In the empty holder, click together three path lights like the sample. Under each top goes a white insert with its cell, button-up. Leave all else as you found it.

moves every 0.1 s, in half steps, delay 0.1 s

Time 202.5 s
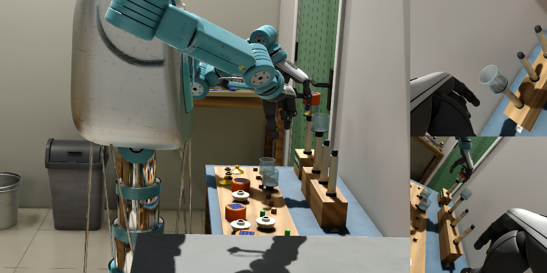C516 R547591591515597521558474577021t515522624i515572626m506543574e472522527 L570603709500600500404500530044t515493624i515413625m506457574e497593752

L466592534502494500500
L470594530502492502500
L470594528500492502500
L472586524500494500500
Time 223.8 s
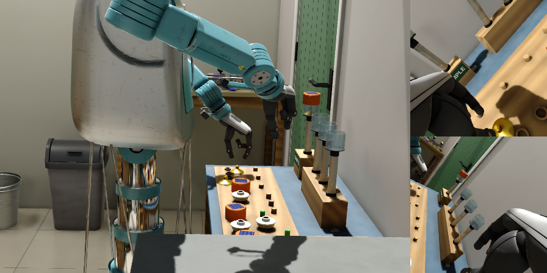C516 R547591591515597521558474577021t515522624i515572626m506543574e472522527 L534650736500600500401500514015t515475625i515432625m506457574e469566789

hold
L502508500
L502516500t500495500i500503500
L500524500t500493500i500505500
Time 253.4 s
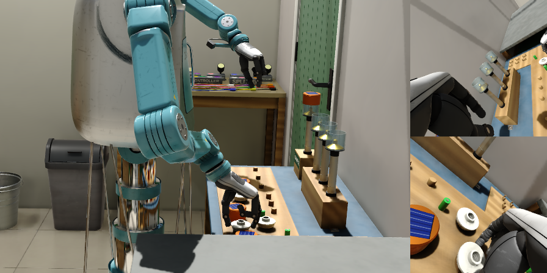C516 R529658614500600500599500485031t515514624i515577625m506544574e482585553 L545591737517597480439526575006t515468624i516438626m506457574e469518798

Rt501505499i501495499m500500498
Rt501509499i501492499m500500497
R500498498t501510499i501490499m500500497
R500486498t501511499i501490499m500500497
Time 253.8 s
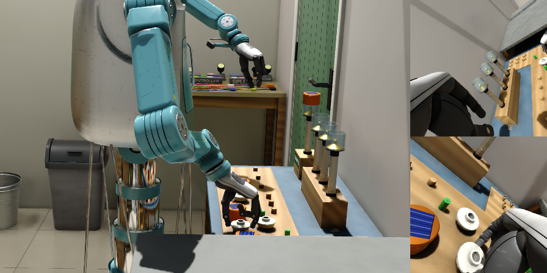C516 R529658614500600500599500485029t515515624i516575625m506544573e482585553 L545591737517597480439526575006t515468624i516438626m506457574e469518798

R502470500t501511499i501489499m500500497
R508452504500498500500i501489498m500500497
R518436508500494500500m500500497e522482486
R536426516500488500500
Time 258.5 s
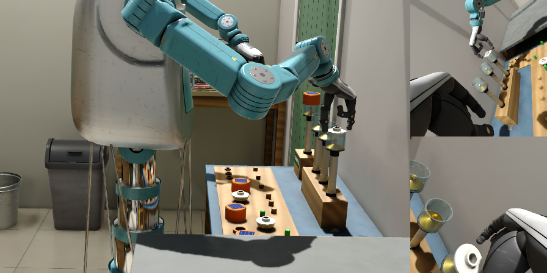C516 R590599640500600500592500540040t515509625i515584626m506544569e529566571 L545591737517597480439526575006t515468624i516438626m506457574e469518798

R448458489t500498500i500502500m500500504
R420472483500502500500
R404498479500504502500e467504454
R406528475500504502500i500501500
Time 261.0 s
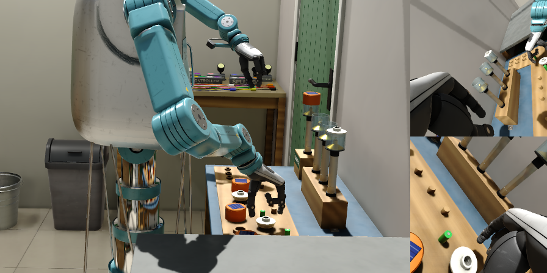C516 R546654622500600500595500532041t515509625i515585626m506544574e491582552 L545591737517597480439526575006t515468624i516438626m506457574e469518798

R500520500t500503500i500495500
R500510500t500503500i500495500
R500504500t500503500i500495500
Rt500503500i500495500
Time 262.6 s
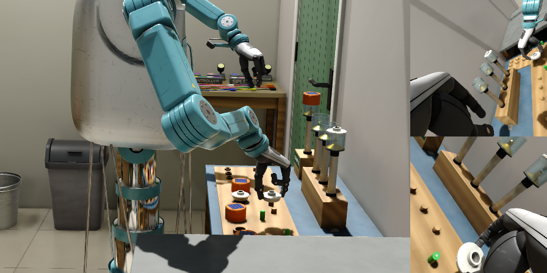C516 R549642627500600500594500534029t515515624i515574625m507544568e498579553 L544591737517597480439526575006t515468624i516438626m506457574e469518798

R535410544500492500500
R533412544500492500500m500500497
R535414544500494500500
R535414544500494500500
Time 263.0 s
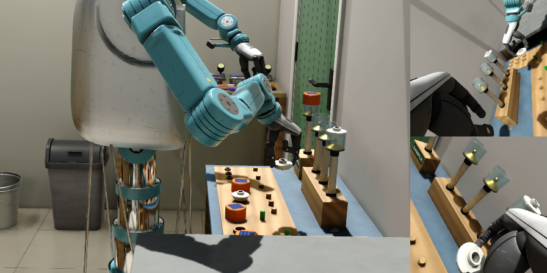C516 R557621637500600500592500540029t515515624i515574625m507544565e509577559 L544591737517597480439526575006t515468624i516438626m506457574e469518798

R539414546500492500500
R543420549500492500500
R557434551500492500500e563466555
R567450555500492500500
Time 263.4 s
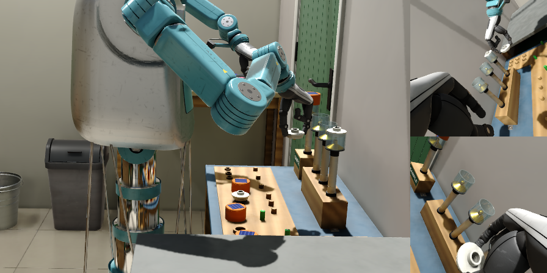C516 R566603647500600500590500544029t515515624i515574625m507544563e522573568 L544591737517597480439526575006t515468624i516438626m506457574e469518798

R577468555500494500500
R579484553500494500500
R571492547500494500500
R560498537502496498500
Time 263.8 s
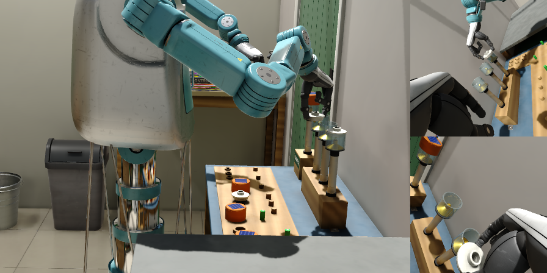C516 R581596659499600499587501549029t515515624i515574625m507544563e533566582 L545591737517597480439526575006t515468624i516438626m506457574e469518798

R538506522502498498500
R518514510
R506510504
R502506500500500498500
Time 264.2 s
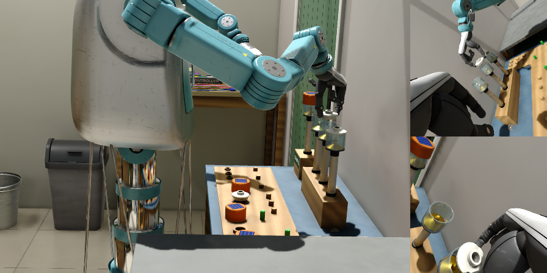C516 R590597665499600500586501551029t515515624i515574625m507544563e536565589 L545591737517597480439526575006t515468624i516438626m506457574e469518798

hold
R500500500
R500500500
R500508500
R500516500
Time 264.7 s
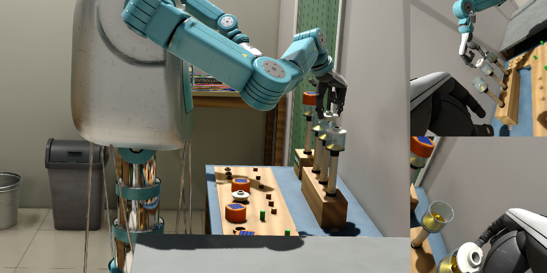C516 R590597665500600500586500551029t515515624i515574625m507544563e536565589 L545591737517597480439526575006t515468624i516438626m506457574e469518798

R500516500
R498512500
R498512502
R500512500
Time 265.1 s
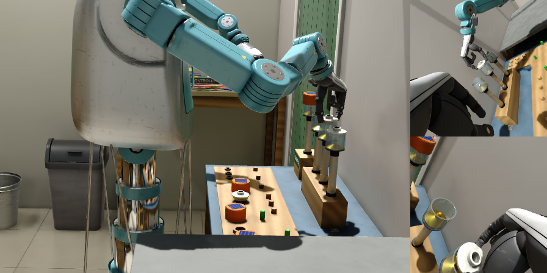C516 R590600665500600500586500551029t515515624i515574625m507544563e535566589 L545591737517597480439526575006t515468624i516438626m506457574e469519798

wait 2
R500500500
hold
Rt500509499i501492499m500501500
R500502500t500503500i500497500
R500504500t500499500i500501500m500499500
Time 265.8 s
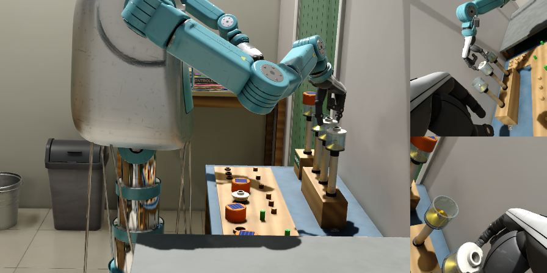C516 R590602665500600500586500551029t515515624i515574625m507544563e535567589 L545591737517597480439526575006t515468624i516438626m506457574e469519798

Rt500498500i500501500m500499500
Rt500498500i500502500
Rt500498500i500502500
Rt500495500i500507500m500500502
Rt500495500i500508500m500500506
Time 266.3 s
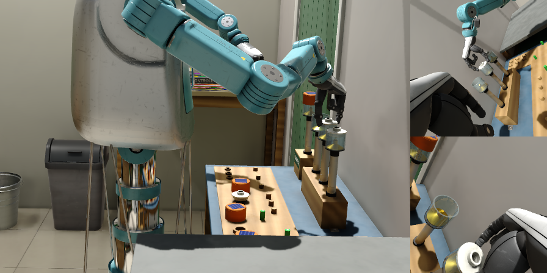C516 R590602665500600500586500551033t515512625i515577625m507544563e535567589 L545591737517597480439526575006t515468624i516438626m506457574e469519798

Rt500497500m500499507
R500494500m500500506
R500482500m500500505
R492468500t500501500m500501504
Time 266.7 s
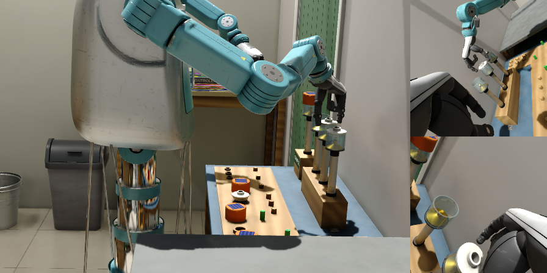C516 R590601665500600500586500551040t515508625i515584625m507543570e535567589 L545591737517597480439526575006t515468624i516438626m506457574e469519798

R474460502
R452460501500498502500t500499500i500502500
R426464503e498494482
R408476503
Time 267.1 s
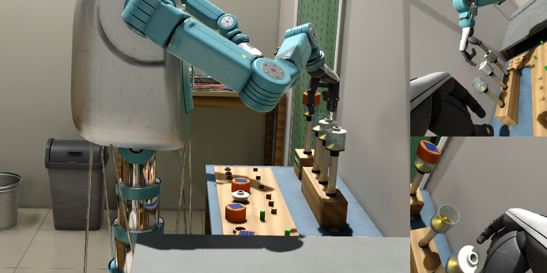C516 R583593665500600500586500552041t515509625i515585625m507544574e536565588 L545591737516597480439526575006t515468624i516438626m506457574e469519798

R402500505498498500500
R406528507
R422556507500498500500
R436578507
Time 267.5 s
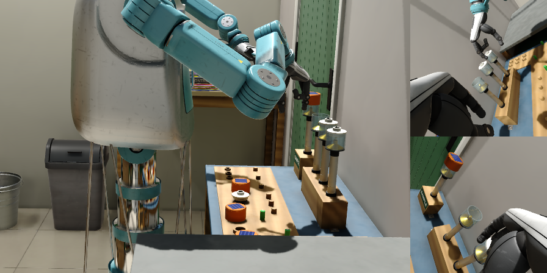C516 R563595666500600499585500553042t515508625i515586625m507544574e533569585 L544591737517597480439526575006t515468624i516438626m506457574e469518798

R444588507500498502500
R446590507
R448590507500498500500e460540492
R448590507e460536492
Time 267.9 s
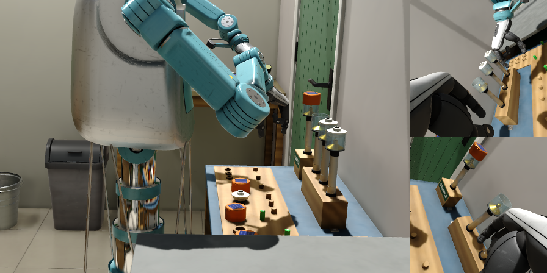C516 R552611667500600500584501554042t515508625i515586625m507544574e524579583 L545591737516597480439526575006t515468624i516438626m506457574e469518798

R448590505500498500500
R448590507
R448588507500498500500
R452582507
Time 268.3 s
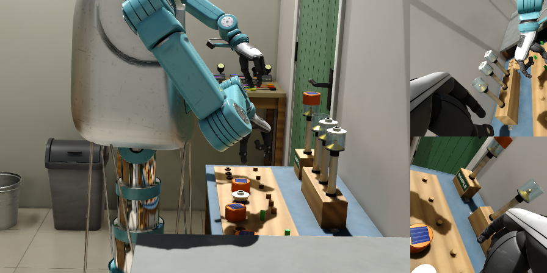C516 R541631669500600499584501554042t515508625i515586625m507544574e515587582 L545591737517597480439526575006t515468624i516438626m506457574e469518798

R462572506
R474558504502498500500e478514502
R486542502e490506500
R494528498
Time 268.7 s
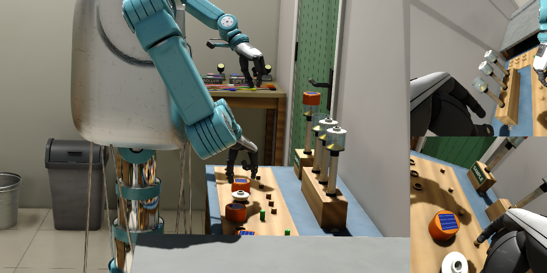C516 R533647670500600500583500556042t515508625i515586625m507544574e507592583 L544591737517597480439526575006t515468624i516438626m506457574e469518798

R500514500
hold
hold
hold
hold
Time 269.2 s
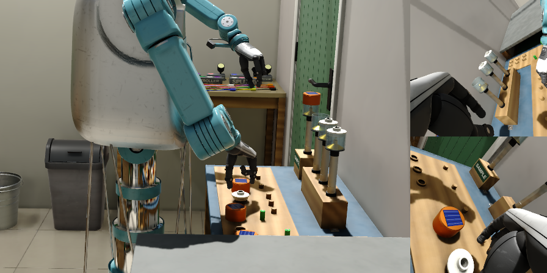C516 R532650670500600500583500556042t515508625i515586625m507544574e506593583 L545591737517597480439526575006t515468624i516438626m506457574e469518798

R500508500
R500518500t500502500i500497500
R500528500t500504500i500495500
R500534500
R498530500t500504500i500495500
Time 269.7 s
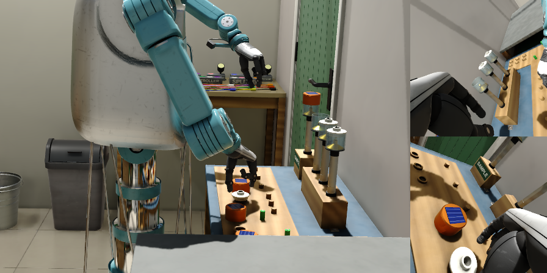C516 R532653670500600500583500556040t515509625i515584625m507544574e505594584 L545591737517597480439526575006t515468624i516438626m506457574e469518798

R498520500t500503500i500495500
R500510500t500503500i500495500
Rt500503500i500495500
Rt501504500i500495500
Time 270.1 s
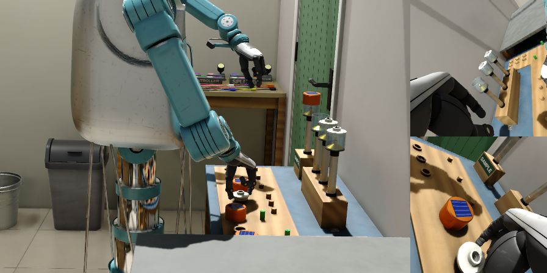C516 R532658670500600500583500556033t515513625i515578625m507544574e504595585 L544591737517597480439526575006t515468624i516438626m506457574e469518798

R500500500i500495500
Ri500497500
Rt500507499i501493499m500500498
R500498500t500511498i501490498m500500497
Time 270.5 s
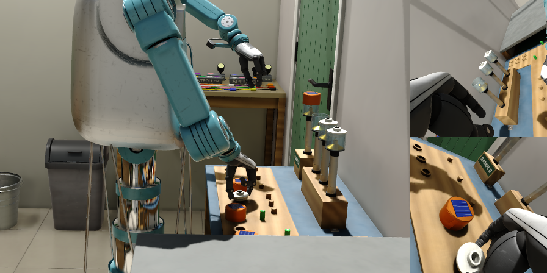C516 R532658670500600500583500556030t515514625i515575626m507544574e504595585 L545591737517597480439526575006t515468624i516438626m506457574e469518798

R500484500t500510499m500500497
R502466500t500512499i501488498m500500497
R510446504m500500497e522486496
R522430508i501489498m500500497e534480500
